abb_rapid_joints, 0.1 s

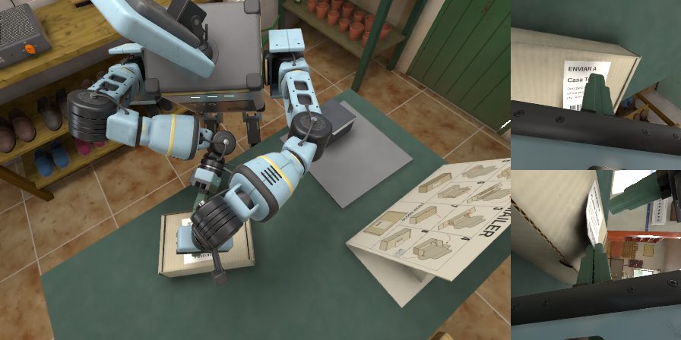R joints 150 -1 -115 109 50 -103 30, 559 -15 96, 90 -31 -31, 33 4 94, 0. L joints 133 10 -81 54 -73 83 -126, 653 3 111, 5 -42 -91, 12 -90 42, 0. Torso joints 297. Base. Camera 785 187 734, -49 -6 -87, -1 100 -7
T_ROB_R: MoveAbsJ [150.2,-0.7,-114.7,109.3,50.0,-103.4,30.2], vmax, fine, tool0;
T_ROB_R: g_MoveTo 0.0;
T_ROB_L: MoveAbsJ [133.1,10.1,-81.4,54.2,-73.5,83.3,-126.3], vmax, fine, tool0;
T_ROB_L: g_MoveTo 0.0;
Set_torso [296.7];
Set_base [0.0,0.0,0.0];

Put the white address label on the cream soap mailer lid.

T_ROB_R: MoveAbsJ [149.7,-1.0,-114.9,109.4,49.7,-103.6,30.7], vmax, fine, tool0;
T_ROB_R: g_MoveTo 0.5;
T_ROB_L: MoveAbsJ [130.9,9.9,-82.1,55.4,-74.7,80.8,-126.0], vmax, fine, tool0;
